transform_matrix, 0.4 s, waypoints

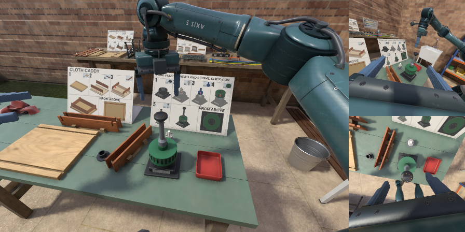R 528 -48 1128, 1 0 -100, 7 -100 0, 96. L 504 316 1142, 28 -96 -7, -96 -29 2, 110. Base. Camera 115 -16 1340, 80 -15 -59, -19 -98 0
right matrix: 0.997 0.071 0.005 0.528 0.071 -0.998 0.000 -0.048 0.005 0.000 -1.000 1.128; gripper: 0.096
left matrix: 0.037 -0.958 0.284 0.504 -0.062 -0.286 -0.956 0.316 0.997 0.018 -0.070 1.142; gripper: 0.110
base: 0.000 0.000 0.000

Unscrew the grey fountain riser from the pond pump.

right matrix: 0.744 -0.669 0.000 0.527 -0.669 -0.744 0.003 -0.048 -0.002 -0.002 -1.000 1.128; gripper: 0.066
